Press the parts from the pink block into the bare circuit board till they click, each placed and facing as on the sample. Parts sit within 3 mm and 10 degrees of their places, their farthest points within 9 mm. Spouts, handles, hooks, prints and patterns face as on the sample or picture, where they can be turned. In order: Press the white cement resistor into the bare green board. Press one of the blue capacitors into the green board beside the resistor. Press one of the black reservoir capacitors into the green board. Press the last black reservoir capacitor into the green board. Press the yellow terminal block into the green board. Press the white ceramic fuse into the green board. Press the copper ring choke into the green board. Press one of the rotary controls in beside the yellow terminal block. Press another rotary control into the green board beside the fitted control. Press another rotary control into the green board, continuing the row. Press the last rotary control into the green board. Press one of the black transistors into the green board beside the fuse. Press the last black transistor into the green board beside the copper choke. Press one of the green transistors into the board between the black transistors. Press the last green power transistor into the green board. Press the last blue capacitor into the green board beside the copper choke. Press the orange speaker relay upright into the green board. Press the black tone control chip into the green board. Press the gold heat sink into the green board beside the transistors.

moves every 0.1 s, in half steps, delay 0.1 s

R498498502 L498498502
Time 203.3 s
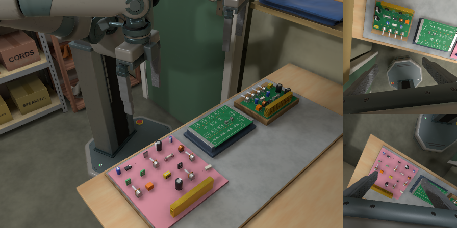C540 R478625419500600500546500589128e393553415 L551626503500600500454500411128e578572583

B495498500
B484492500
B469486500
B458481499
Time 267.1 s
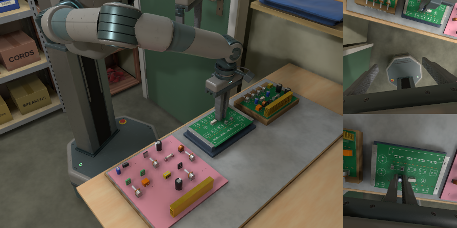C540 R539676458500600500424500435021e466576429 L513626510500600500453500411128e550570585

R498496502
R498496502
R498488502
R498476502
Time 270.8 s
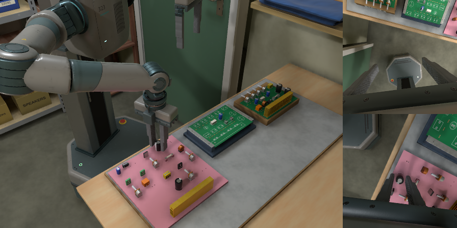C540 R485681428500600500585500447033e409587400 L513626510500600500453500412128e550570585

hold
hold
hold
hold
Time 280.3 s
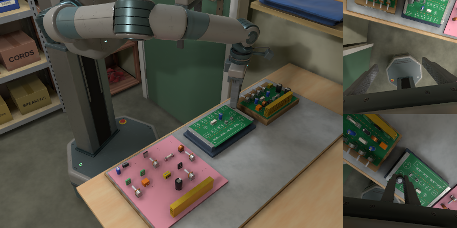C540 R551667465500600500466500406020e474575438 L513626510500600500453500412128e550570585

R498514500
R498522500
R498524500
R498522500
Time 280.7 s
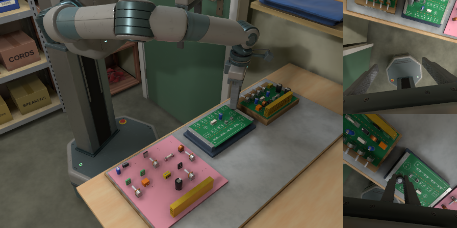C540 R551670465499600500466500406020e475577437 L513626510500600500453500411128e550570585

R498518502
R498514502
R498510502
R498510500
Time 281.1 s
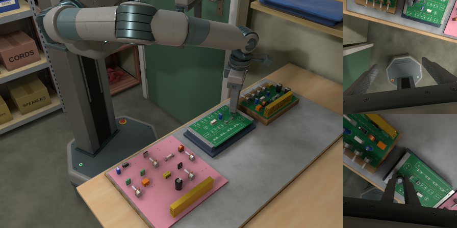C540 R551673465500600500466500406020e475579437 L513626510500600500453500411128e550570585

R498508500
hold
hold
R498508500
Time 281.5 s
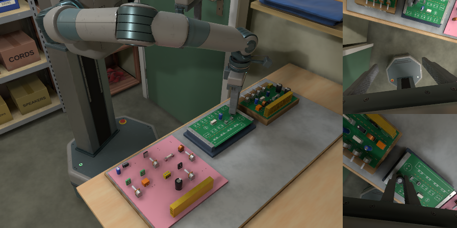C540 R551674465500600500466500406020e475579437 L513626510500600500453500412128e550570585

R498514500
R498520500
R498522500
R498526500
R498528500
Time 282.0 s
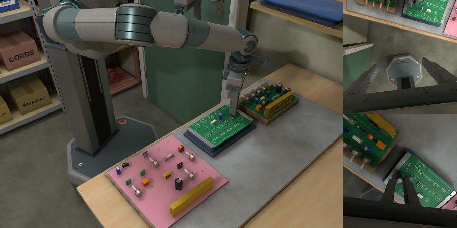C540 R551674465500600500466500406020e475580437 L512626510500600500453500412128e550570585

hold
hold
R498516500
R498504500
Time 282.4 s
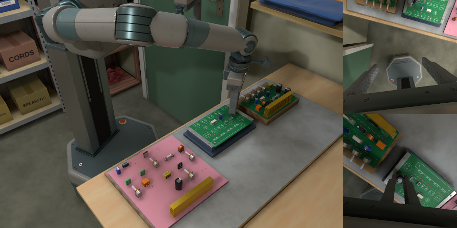C540 R551674465500600500466500406020e476580437 L512626510500600500453500411128e550571585

R498502500
R498500500498500500510
R498500502498500500508
hold
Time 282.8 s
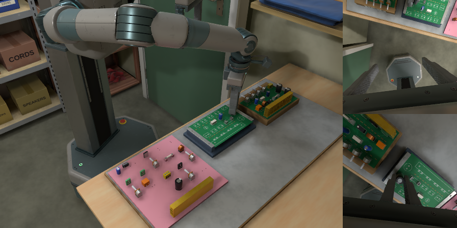C540 R551675465500600500466500406030e475580437 L513626510500600500453500411128e550571585

R498496502
R498492500
R498484500
R498474500
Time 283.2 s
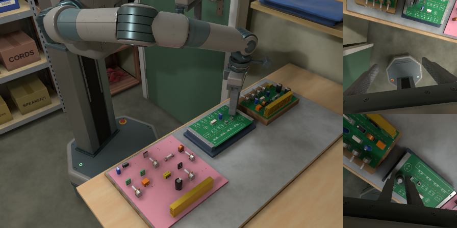C540 R551674465500600500466500406028e475579437 L513626510500600500453500412128e550570585

R498458502
R496450500500502500500
R491454491500508500500
R482466475500516500500e483480489
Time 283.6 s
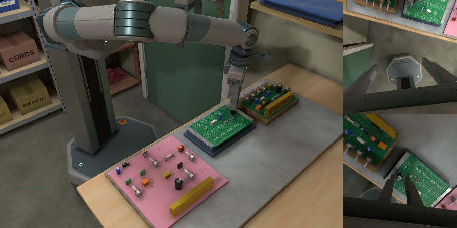C540 R551668465500600500465500406028e474577437 L513626510500600500453500412128e550570585

R467480454500526500500e470482474
R453490431500538500500e455484459
R437496408500552500500e438488444
R423498387500566500505e423488436
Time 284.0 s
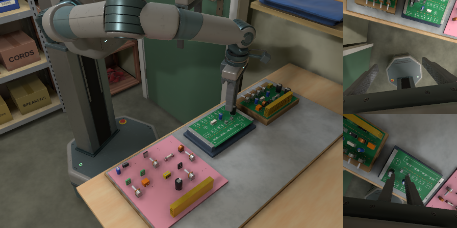C540 R546665457500600500451500413028e469573433 L513626510500600500453500412128e550570585

R415500376500574500500e410498426
R408498368500578500500e402514421
R406498365500580500500e398520423
R406498363500580500500e396532425
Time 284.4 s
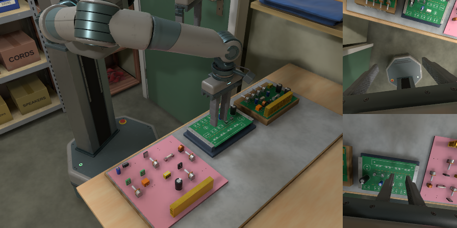C540 R532665437500600500420500440033e455571421 L513626510500600500453500411128e550570585

R408498362500580500500e399530435
R408498362500580500500e402532443
R408504364500580502500e406542449
R410512370498576502500
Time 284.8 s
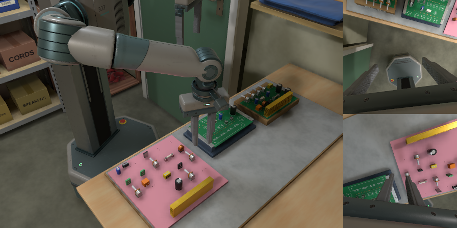C540 R516665411501600501401501487033e432577408 L513626510500600500453500411128e550570585

R419526384498568502500
R431538403498558500500
R446540426498546500500e464538481
R462536447498534500500e475544484
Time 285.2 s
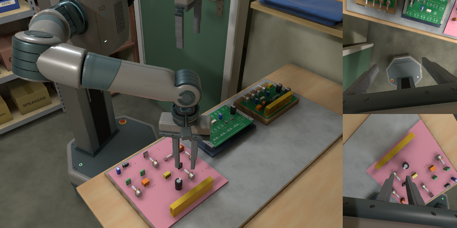C540 R504671393500600500403500522033e421583403 L513626510500600500453500411128e550570585

R478522470
hold
hold
R498498500
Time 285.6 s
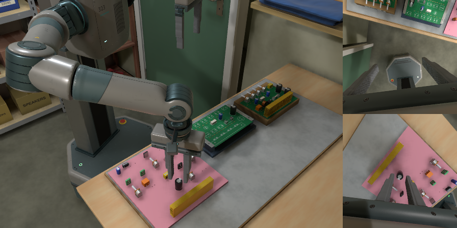C540 R501674389500600500405500531033e418587401 L513626510500600500453500412128e550570585

R498498502500500500500
hold
R498504502
R500516502500502500500
R500528502
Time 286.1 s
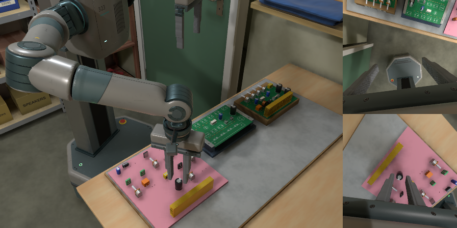C540 R501674389500600500405500531033e418587401 L513626510500600500453500411128e550570585

R500534502
R500530502
R498522504
R498512504
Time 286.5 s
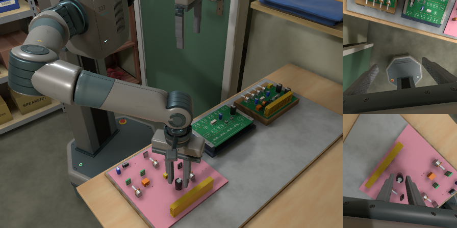C540 R501679389500600500405500531033e419589401 L513626510500600500453500411128e550570585

hold
hold
hold
R500498502500500500467
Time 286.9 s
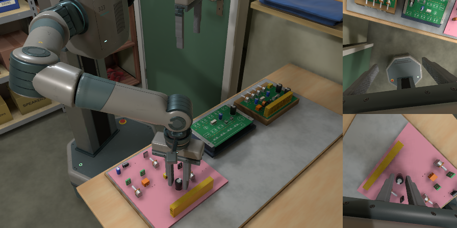C540 R501681389500600500405500531033e419590401 L513626510500600500453500412128e550570585

hold
R498498502
hold
hold
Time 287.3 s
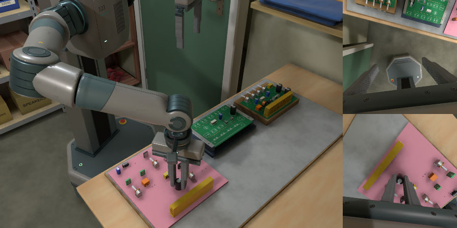C540 R501681389500600500405500531020e419590401 L513626510500600500453500411128e550570585

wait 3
R498488502498500494500
R498480502497500490500
R498478502495500490500
hold
hold
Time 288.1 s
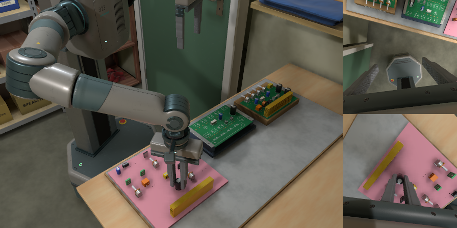C540 R501681389503600499405503531020e416590400 L513626510500600500453500411128e550570585

hold
R500478502
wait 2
R500472502
R500468502
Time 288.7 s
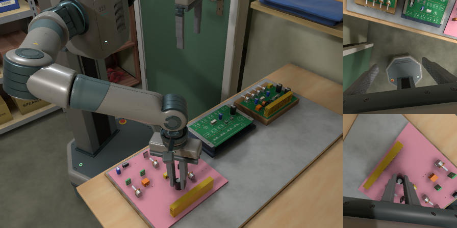C540 R501681389504600499405504531020e416590400 L513626510500600500453500412128e550570586

hold
hold
R500466502
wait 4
R500468502
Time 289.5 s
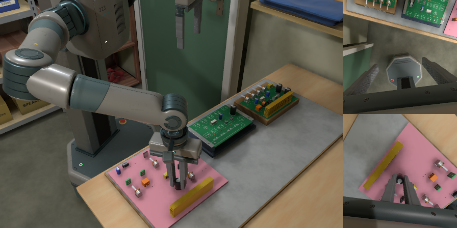C540 R501681389504600499405504531020e415590400 L513626510500600500453500411128e550570586

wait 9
R500468502
hold
hold
hold
hold
R500468502
hold
hold
hold
hold
hold
R500468502
hold
hold
hold
hold
hold
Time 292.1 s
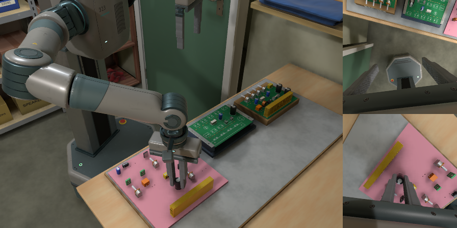C540 R501680389504600499405504531020e415590400 L513626510500600500453500411128e550570586

hold
hold
R500500500
R502500500
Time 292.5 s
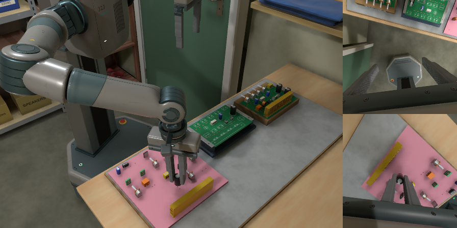C540 R501676389505600498405505531020e415589400 L512626510500600500453500412128e550570585

hold
hold
hold
hold
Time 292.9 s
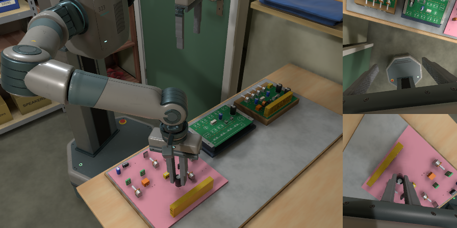C540 R501677389505600498405505531020e415589400 L513626510500600500453500412128e550570585

hold
R507484514502494504500
R516470529503488510500
R534452550503476510500
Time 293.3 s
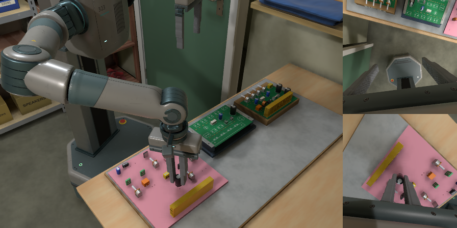C540 R501676389504600499405504531020e416588400 L513626510500600500453500411128e550571585

R549440567500466506500
R567440587500456502500e572468527
R582448604500446500500e587470534
R593466617500440502500
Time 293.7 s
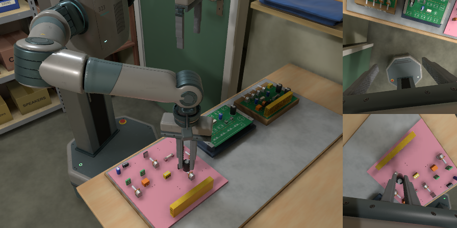C540 R510667400500600500401500511020e428583405 L513626510500600500453500411128e550571585

R600480625500434500500
R602492627502434500500
R602496629502432500500
R602496629502432500500
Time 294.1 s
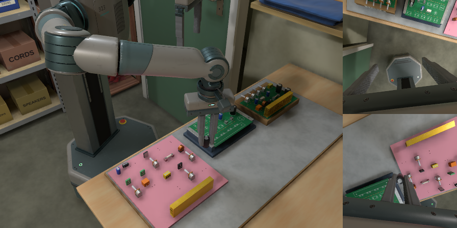C540 R526664420499600500403499474020e445582412 L513626510500600500453500411128e550570585

R602498631500432498500e618506574
R602498627500434498500
R597498621500438498500
R586498608500444498500
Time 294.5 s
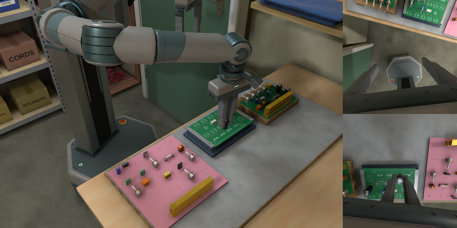C540 R541664438499600500417499444020e459582421 L513626510500600500453500412128e550570585

R573498593500452498500
R555496572502462498500
R540498553502472500500
R522496532
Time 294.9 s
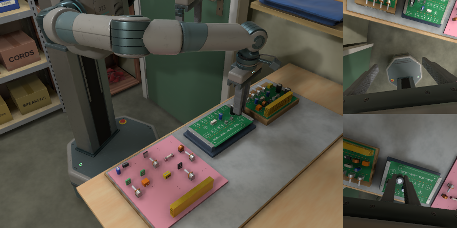C540 R555664455499600500439500421020e474585434 L513626510500600500453500412128e550570585

R509498517500492500500
hold
R498498502
hold
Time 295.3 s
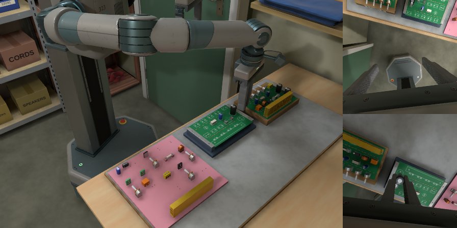C540 R557664458499600501443500418020e476585436 L513626510500600500453500412128e550570585

hold
R498504500
R498512500500500498500
R498524500
R498532500
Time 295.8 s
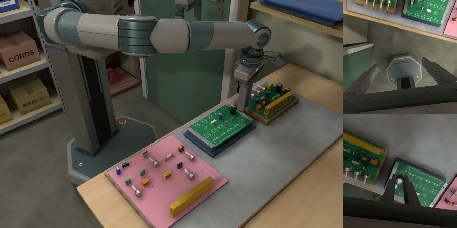C540 R558666458500600501443500418020e476586436 L513626510500600500453500411128e550570585

R498532500
R498528500
R498520502
R498516502
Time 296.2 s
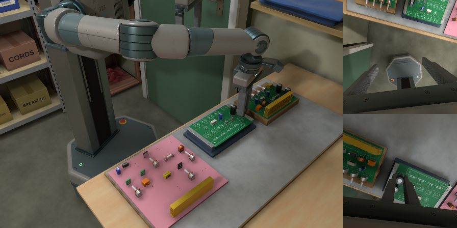C540 R557671458500600501443500418020e476589435 L513626510500600500453500411128e550570585

R498512502
R498510502498500500500
R498508500
R498508500
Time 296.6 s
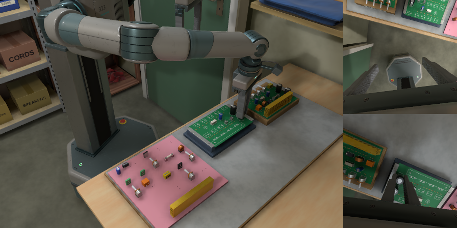C540 R557674458500600500443500418020e477590435 L513626510500600500453500411128e550570585

hold
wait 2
R498508502
R498514502
R498520502
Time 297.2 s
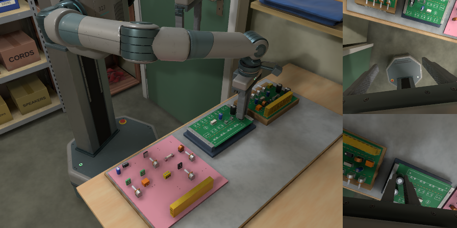C540 R557674458500600500443500418020e477590435 L513626510500600500453500412128e550570585

R498526500
R498528500
R498528500
hold
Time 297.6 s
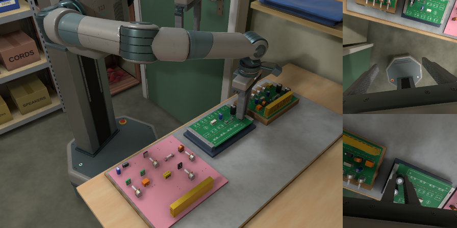C540 R557674458500600500443500418020e477591435 L512626511500600500453500412128e550571585

hold
R498516500
R498504500
R498500500
R498500500500500500510
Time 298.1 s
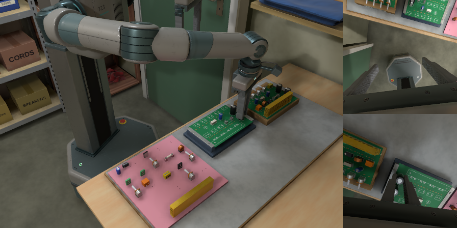C540 R557674458500600500443500418020e477591435 L513626510500600500453500411128e550571585

R498498502500500500508
R498494502
R498482502
R498472502
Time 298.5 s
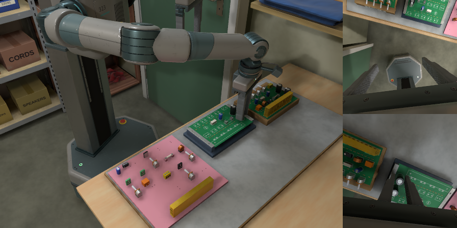C540 R558674458500600500443500418028e477590435 L513626510500600500453500411128e550570585

R498460502
R496452500500502500500
R487458493500508500500
R477470484500516500500
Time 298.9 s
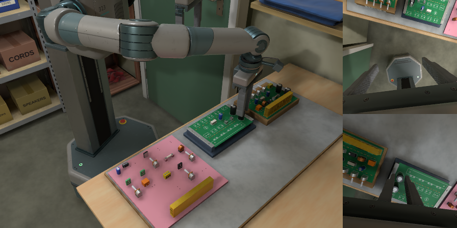C540 R557668458500600500442500418028e476587435 L513626510500600500453500412128e550570585

R459482467500530500500e468480470
R442492450500546500500
R421496432500562500500
R404498417500576500496
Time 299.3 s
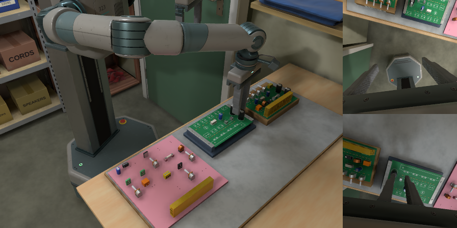C540 R551665452500600500428500430028e468583428 L513626510500600500453500412128e550570585

R389498404500586500500
R382498396500594500500
R378498395500598500500
R378498395500598502500e383488438
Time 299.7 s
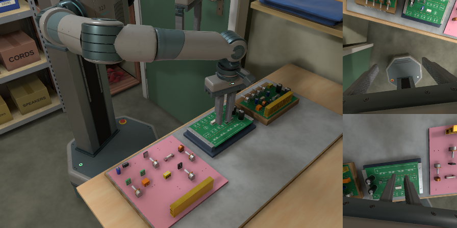C540 R533666436501600500404501472024e449580415 L513626510500600500453500412128e550570585

R378500395500598502500e382492445
R378504395500598502500e380498451
R380516397500596502500e384508456
R384530400500592502500e391518462
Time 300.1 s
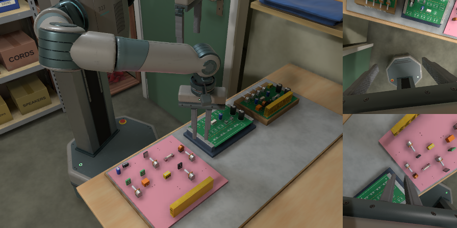C540 R514666418501600500404501527024e428579406 L513626510500600500453500411128e550570585

R397544411500582500500e407526469
R412554426500572500500e424540474
R432550445500556500500e440548478
R449540460500540502500e461542485
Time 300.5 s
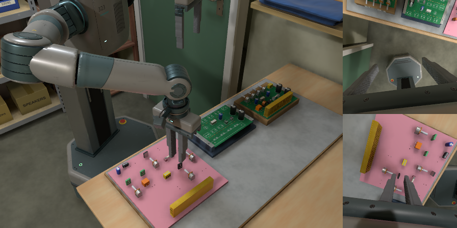C540 R497673404501600500426501567024e413585401 L513626510500600500453500411128e550571585

R468524476500524502500e479528492
hold
hold
R498498502498500500500
